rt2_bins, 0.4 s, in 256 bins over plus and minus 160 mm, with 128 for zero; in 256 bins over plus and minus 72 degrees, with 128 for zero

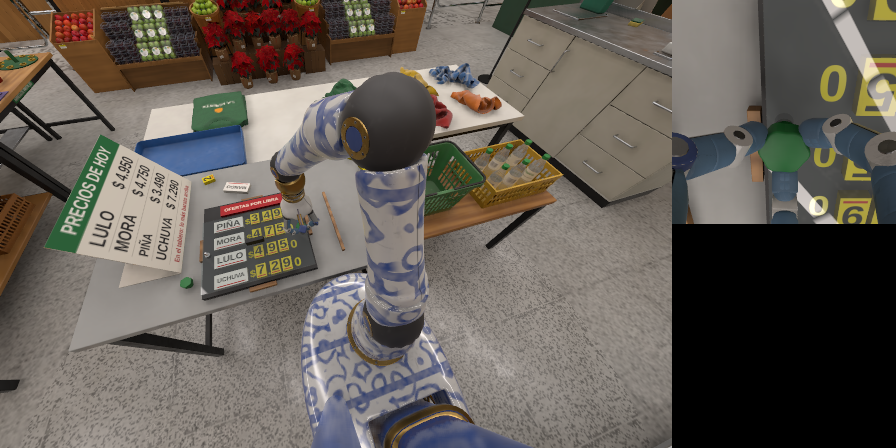R 415 119 61, -1 0 -100, 50 86 0, 24, tips 0 -20 145, 19 9 145, -17 10 145. Base. Camera 7 130 669, 52 -17 -84, -30 -95 0

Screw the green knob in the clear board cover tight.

0 128 128 128 128 128 48 238 128 128 128 128 129 128 128 128 128 128 128 128
